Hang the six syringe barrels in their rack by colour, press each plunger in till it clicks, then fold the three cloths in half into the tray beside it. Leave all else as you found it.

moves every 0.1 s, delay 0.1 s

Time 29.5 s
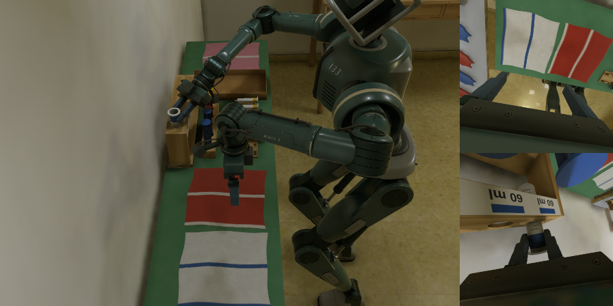C544 R444752557436548440568500427030e525715648 L494725457500600501504499600110e561665422

R500506501
R500506501
R500506501
R500506501
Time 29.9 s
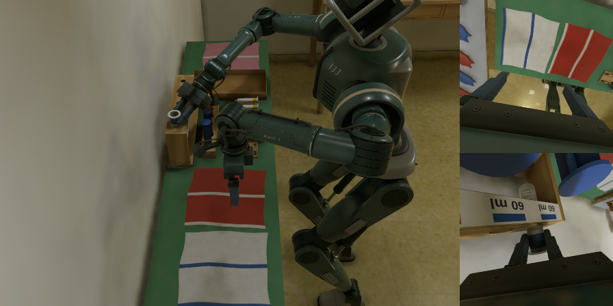C544 R444754557436548440568499427030e525716648 L494725457500600501504499600110e561665422

R500506501
R500505501
hold
hold
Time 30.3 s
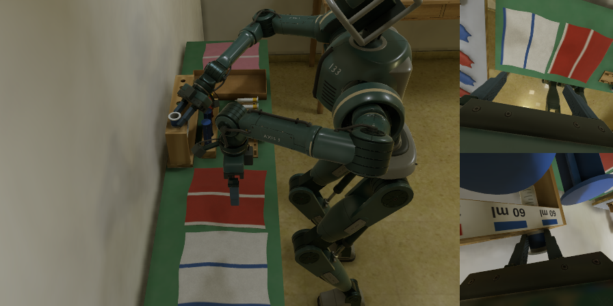C544 R444756557436548440568500427030e525718648 L494725457500600501504499600110e561665422

R500502501500500499521
hold
hold
hold
hold
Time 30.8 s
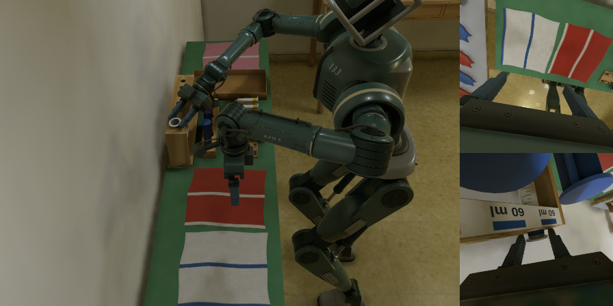C544 R444755557436548440568500427051e525717648 L494725457500600501504499600110e561665422

hold
hold
hold
hold
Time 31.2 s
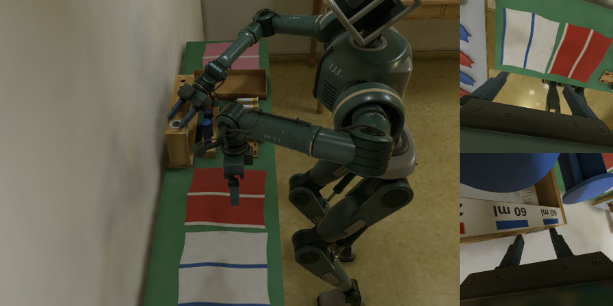C544 R443755557436548440568500427051e525717648 L494725457500600501504499600110e561665422

R503498502
R506492505
R510485507502498501500
R514482508505495502500
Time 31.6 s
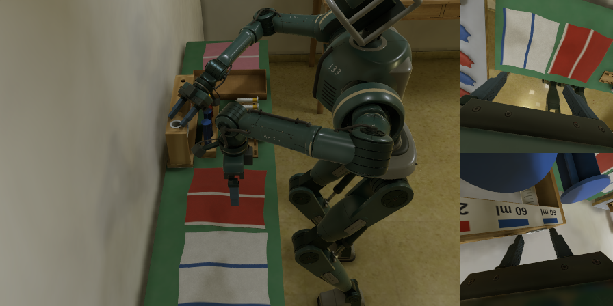C544 R445753559436549440568500427051e527715651 L494725457500600501504499600110e561665422

R518483509508492503500
R519485509511489504500
R520489508513488504500e507471510
R521492506513488504500
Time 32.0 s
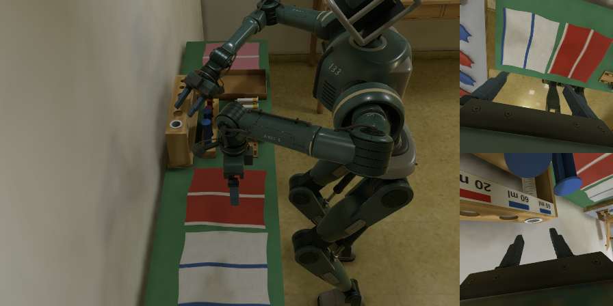C544 R451747563440552439575510435051e529708655 L494725457500600501504499600110e561665422

R521495505512488504500
R520498505513487504500
R519499504513487504500
R519501503513488504500
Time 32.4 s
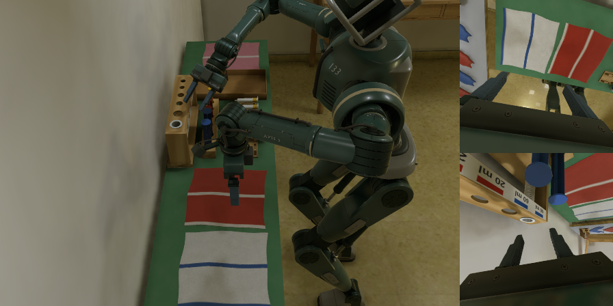C544 R460745565448560440584526453051e532699659 L494725457500600501504499600110e561665422

R518502503512488504500
R517502503512488505500
R517502503513488505500
R517502503513488504500
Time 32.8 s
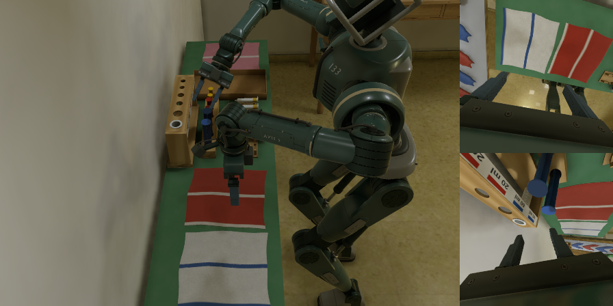C544 R468745567454567442589539475051e535696660 L494725457500600501504499600110e561665422

R517502503513488504500
R516502503512488504500e502489500
R516502503513488504500
R516502503513488504500
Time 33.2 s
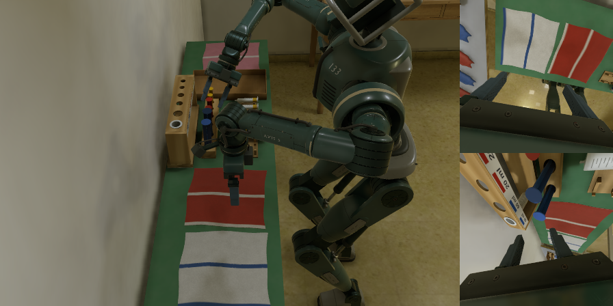C544 R475746569459576449588548501051e536691661 L494725457500600501504499600110e561665422

R516502503513487505500
R516502503512488504497
R515502503512488504500
R515503503513488504500
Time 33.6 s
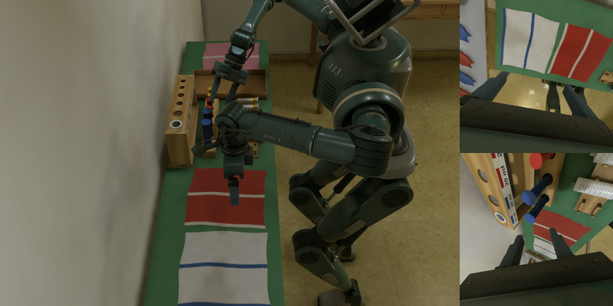C544 R482747570462582456582552526048e536689661 L494725457500600501504499600110e561665422

R515503504513488505500
R515504504513488504500
R515505504513488504500
R515505503512488504500
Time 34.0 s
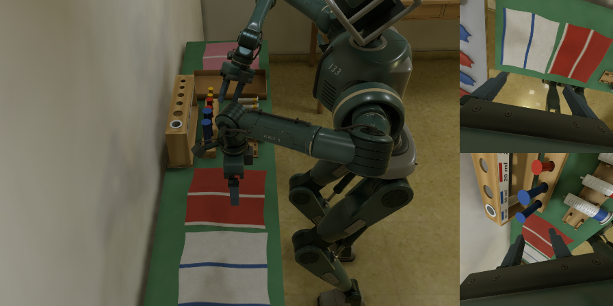C544 R488748572463586466571550550048e536686659 L494725457500600501504499600110e561665422

R515506503512488504500
R515506504513488505500e497491494
R514507504513488505500e496490493
R514508503513488504500
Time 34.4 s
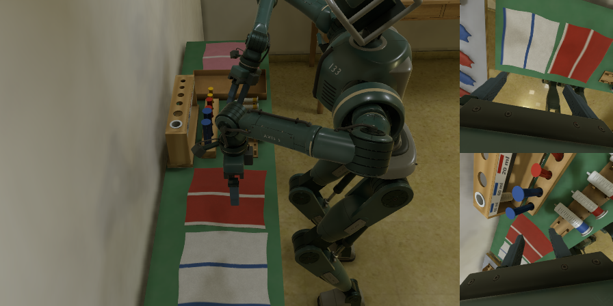C544 R494750573463589474559545567048e535684658 L494725457500600501504499600110e561665422

R513509503512488504500
R513511504513488504500
R513511503513488504500
R513512503512488504500
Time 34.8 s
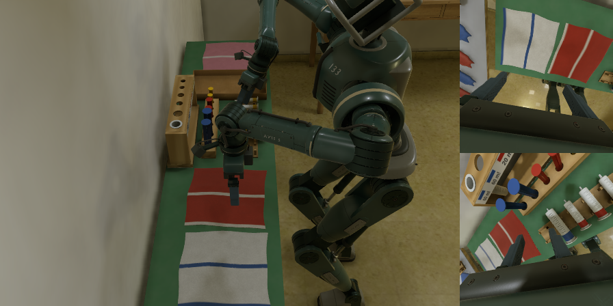C544 R500754575460590485540532586048e531681654 L494725457500600501504499600110e561665422

R512514503512488504500
R512516503513488504500
R512517502513488505500
R511519502512488505500
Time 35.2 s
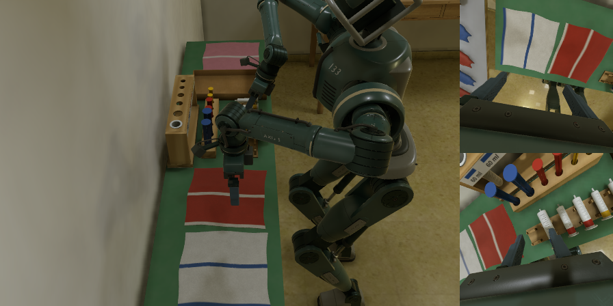C544 R505761576456589494522517596048e526682648 L494725457500600501504499600110e561665422

R511522503512488504500
R511525502512489503500e481509477
R510528501508493502500e483516479
R509529500503497501500e487521486
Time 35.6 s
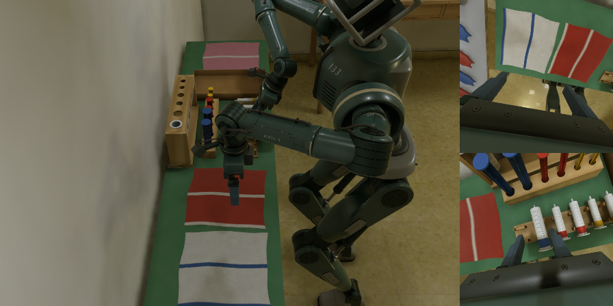C544 R510770577450587501505501600048e519686639 L494725457500600501504499600110e561665422

R507524500501499501500
R504517500
R502509500500500500500
hold
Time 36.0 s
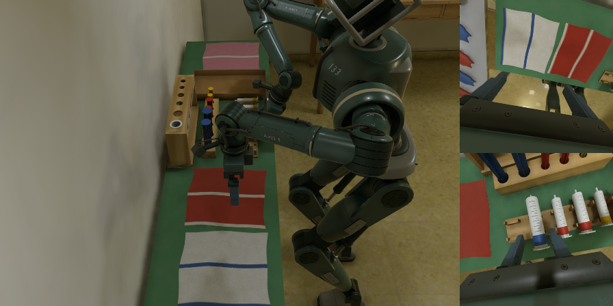C544 R512779577449586502504500600048e517692636 L494725457500600501504499600110e561665422

hold
hold
R500504500
R500508500
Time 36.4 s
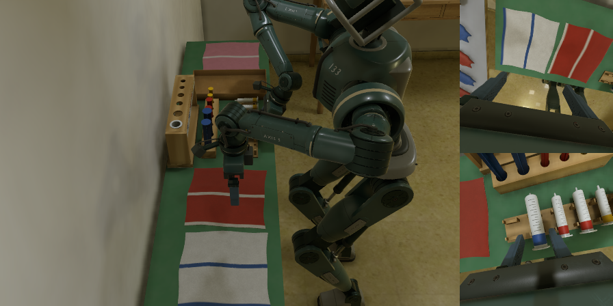C544 R513780578449586502504500600048e517693636 L494725457500600501504499600110e561665422

R500512500
R500514501
R500515501
R500515500e500517503
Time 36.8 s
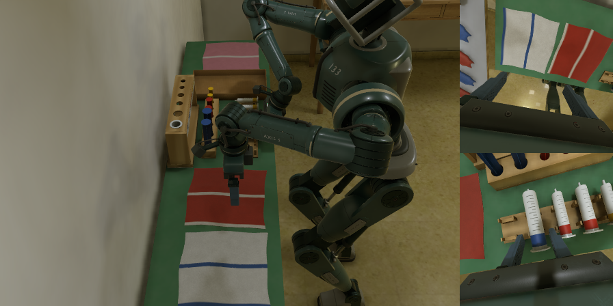C544 R512786578450586502504500600048e516698635 L494725457500600501504499600110e561665422

R500512500e502518505
R500508501e503513507
R500504500500499500500e502507503
Re501503502
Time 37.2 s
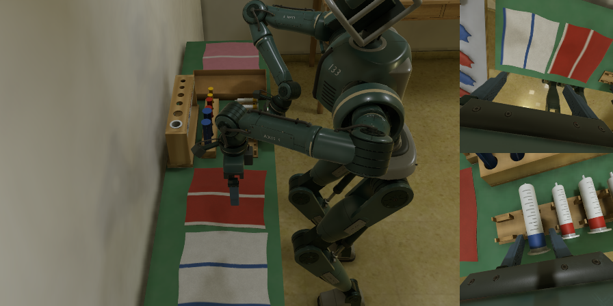C544 R513790578450586502503500600048e517704637 L494724457500600501504499600110e561665422

hold
R500499500
hold
R500500500500500500495
R500500500
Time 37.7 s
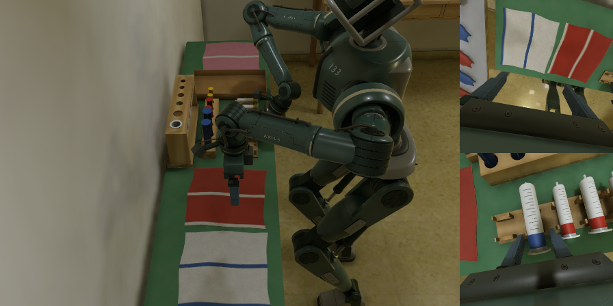C544 R513790578450586502503500600048e517704637 L494725457500600501504499600110e561665422

R500500500500500500495
R500500500500500500495
hold
R500500500500500500495
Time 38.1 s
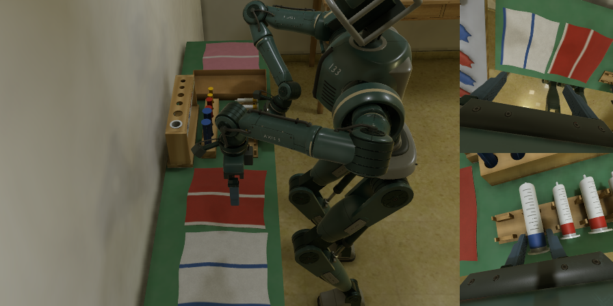C544 R513790578450586502503500600038e517704637 L494725457500600501504499600110e561665422

hold
R500500500500500500495
hold
R500500500500500500495
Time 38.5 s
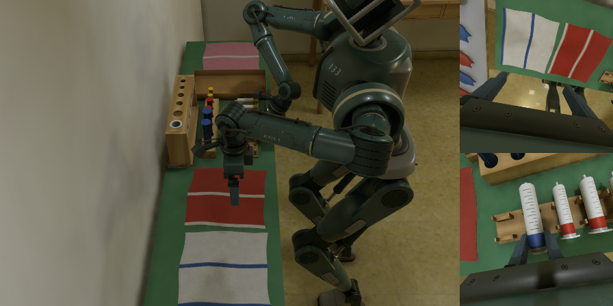C544 R513790578450586502503500600030e517704637 L494725457500600501504499600110e561665422

hold
R500500500500500500495
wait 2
R500494500
R500488500
R500479500
R499473501500501500500
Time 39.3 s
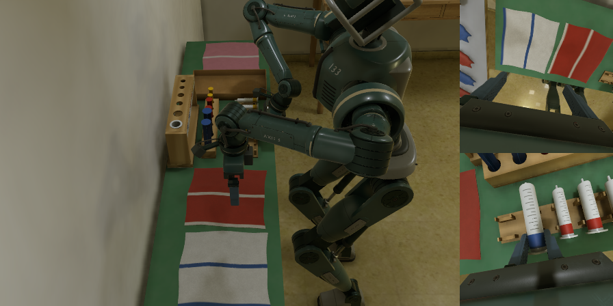C544 R513786578450586501503500600030e517702638 L494725457500600501504499600110e561665422

R498469500496504499500
R497468499493507497500
R495469499490510496500
R494472499488511496500
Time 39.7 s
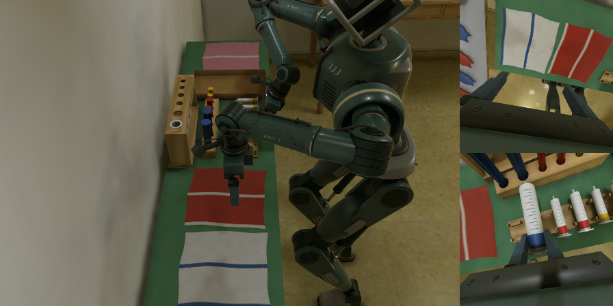C544 R511771578453588498512509599030e522692645 L494725457500600501504499600110e561665422

R493476499487512496500
R492478499487512496500
R491480499488512496500e517491517
R491481499488513496500
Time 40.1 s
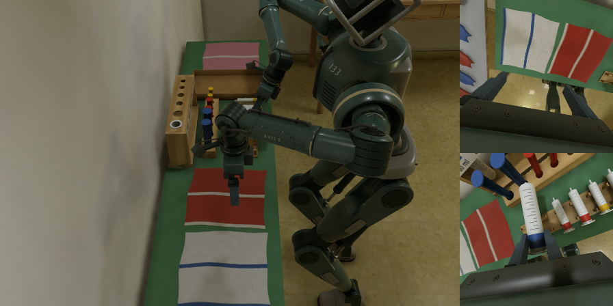C544 R508762577458590489530525592030e530688654 L494725457500600501504499600110e561665422

R491482499487513496500
R491483499487512495500
R490483499487512496500
R489483499487512496500
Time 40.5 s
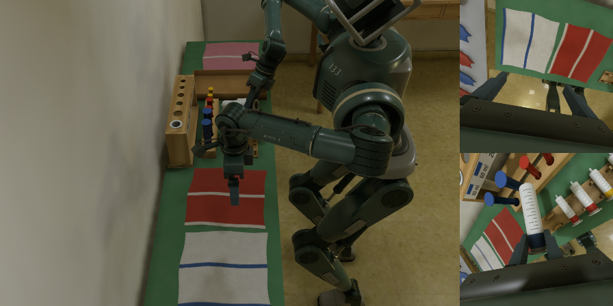C544 R504754577461590480549538578030e536687660 L494725457500600501504499600110e561665422

R490485499488512496500
R490485499488512495500
R490485499487512495500
R490485499487513496500
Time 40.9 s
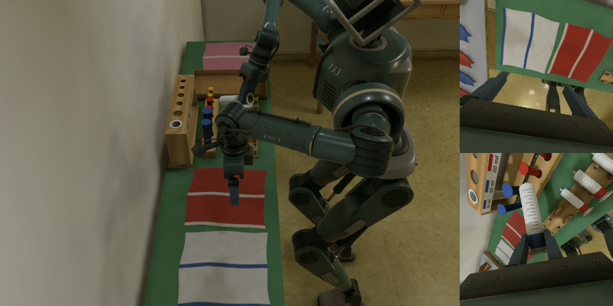C544 R500748576464588470564547560030e541688664 L494725457500600501504499600110e561665422

R490486499487513496500
R489486499487512496500
R489486499488512496500e507499504
R488485499488512495500e506498504
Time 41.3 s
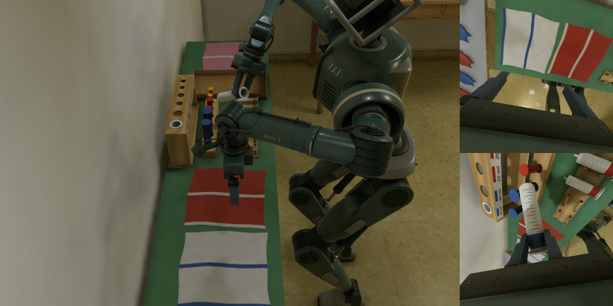C544 R496742576463584461577552538030e544689667 L494725457500600501504499600110e561665422

R488485499487512495500e506499503
R488486499487513496500e505503503
R488487499487513496500e505505504
R487487499487512496500e504504503
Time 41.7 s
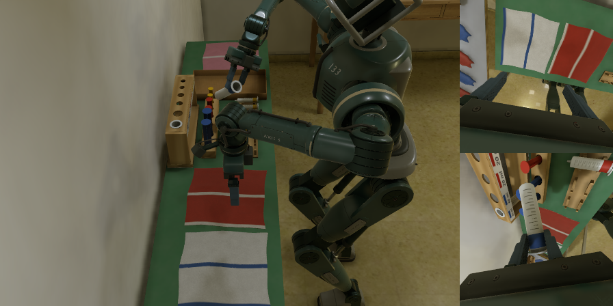C544 R491736575461580454585551516030e546689668 L494725457500600501504499600110e561665422

R486488499487512496500e504501503
R485488500488512496500
R485488500488512495500
R484488499487512495500
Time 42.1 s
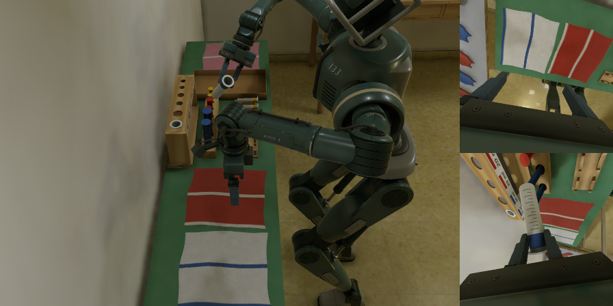C544 R485731575457573447589546492030e547690669 L494725457500600501504499600110e561665422

R483489499487512496500
R483490499487513496500
R482490499487513496500
R480491499487512496500
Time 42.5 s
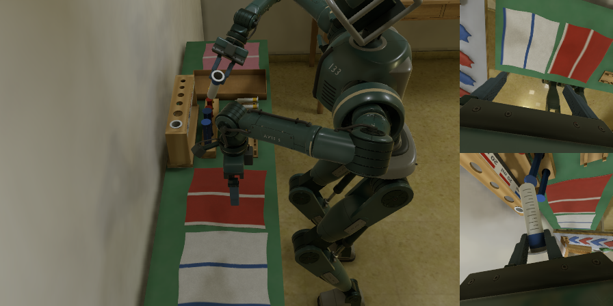C544 R478727574452566442588535467030e547691669 L494725457500600501504499600110e561665422

R479492499488512496500
R478493499488512495500
R477494500487512496500
R475496500487512496500
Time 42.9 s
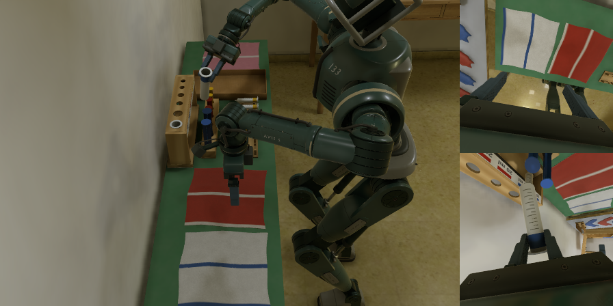C544 R468723574445558440581519445030e544692667 L494725457500600501504499600110e561665422

R473498499487512496500e489501493
R470498499488512496500
R466499499490510497500
R464501499493508497500
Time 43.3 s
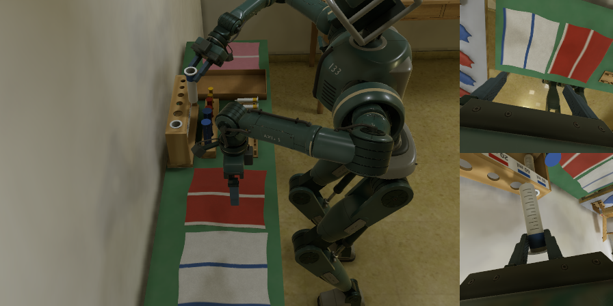C544 R455723573438551440571504430030e538693663 L494725457500600501504499600110e561665422

R468506499
R475511499499502500500
R485514500
R494513500
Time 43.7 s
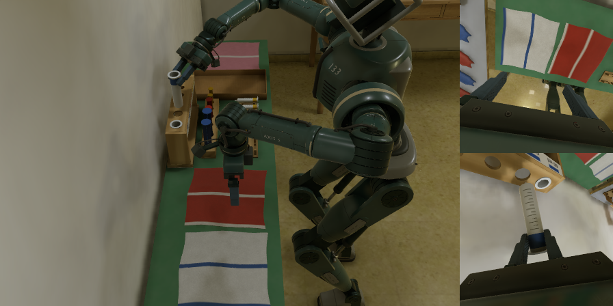C544 R445726572437550441568500427030e533695659 L494725457500600501504499600110e561665422

R499507500
R500503500
hold
hold
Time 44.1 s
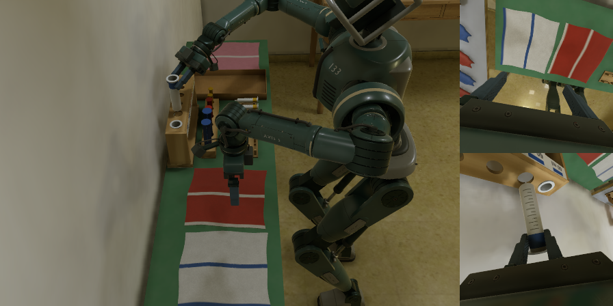C544 R444729572436550441568501427030e532697658 L494725457500600501504499600110e561665422

hold
R500501500
R500503500
R500505500499500500500
R500505500
R500504500
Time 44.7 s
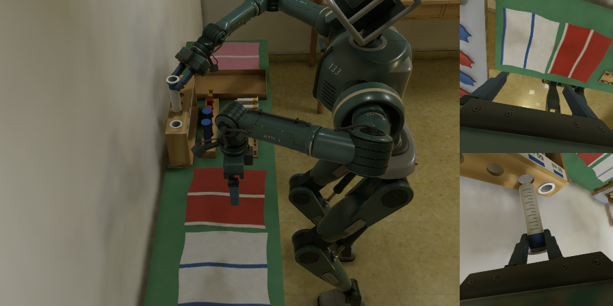C544 R444730572437550441568500427030e532698658 L494725457500600501504499600110e561665422

R500504500
R500504499e499499499
R500505499e499499499
R500505500
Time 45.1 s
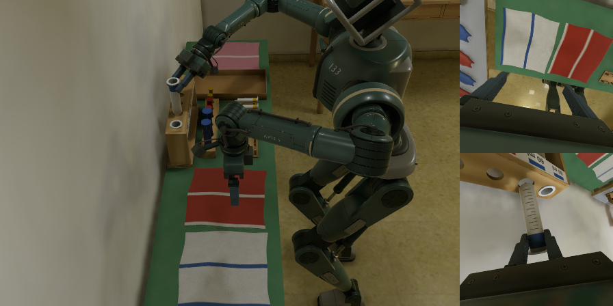C544 R444732572436549441568500427030e532698658 L494725457500600501504499600110e561665422

R500505500
R500505500
R500506500
R500506500
